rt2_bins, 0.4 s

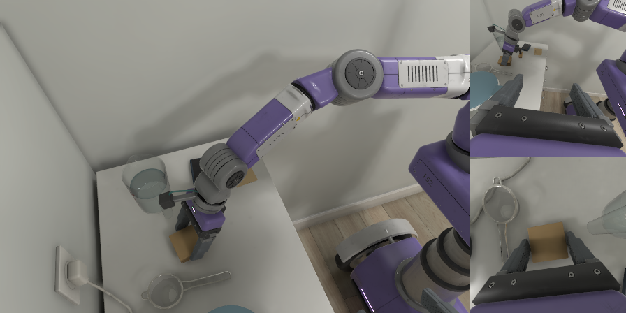R 725 -164 32, 45 10 -89, 21 -98 -1, 73. L 466 134 231, 2 -90 -43, -100 1 -6, 94. Camera 696 192 736, -15 -61 -78, -95 30 -4

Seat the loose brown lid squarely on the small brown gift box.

0 123 127 167 128 128 128 57 128 128 128 128 128 128 0
